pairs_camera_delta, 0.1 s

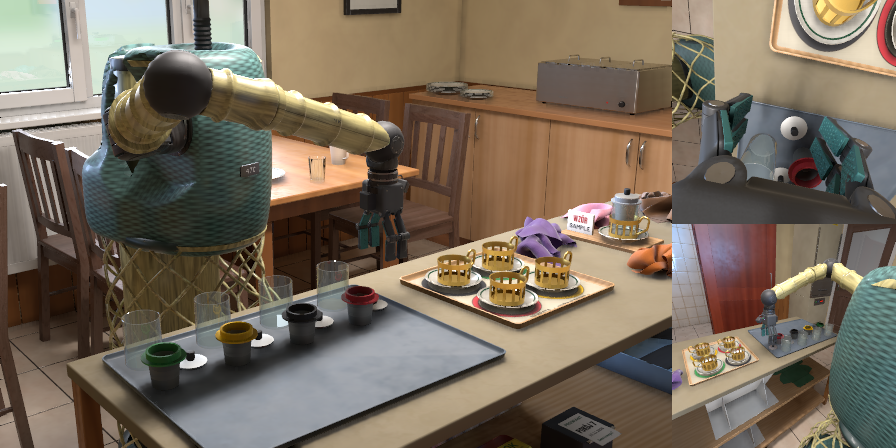R 99 52 1758, 1 96 29, 55 23 -80, 86. Base. Camera 669, -1 -96 -29

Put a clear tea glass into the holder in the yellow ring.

position x=-16 y=+0 z=-8 rotation rx=-0.1 ry=+15.2 rz=+4.9 | base forward=+0 left=+0 turn_left=+0.0
